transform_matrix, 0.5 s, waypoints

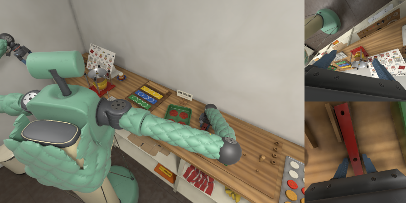R 401 -790 22, 0 0 -100, 44 90 0, 44. L 519 638 424, 12 -41 -91, 96 29 0, 110. Base. Camera -454 -516 1098, 70 13 -70, 17 -99 -1
right matrix: -0.896 0.445 0.000 0.401 0.445 0.896 0.002 -0.790 0.001 0.002 -1.000 0.022; gripper: 0.044
left matrix: -0.259 0.958 0.119 0.519 0.867 0.285 -0.408 0.638 -0.425 -0.002 -0.905 0.424; gripper: 0.110
base: 0.000 0.000 0.000

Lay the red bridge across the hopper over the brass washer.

right matrix: -0.895 0.446 0.003 0.402 0.446 0.895 -0.002 -0.790 -0.003 0.000 -1.000 0.023; gripper: 0.004
left matrix: -0.259 0.958 0.119 0.519 0.868 0.285 -0.407 0.638 -0.424 -0.002 -0.905 0.424
base: 0.000 0.000 0.001
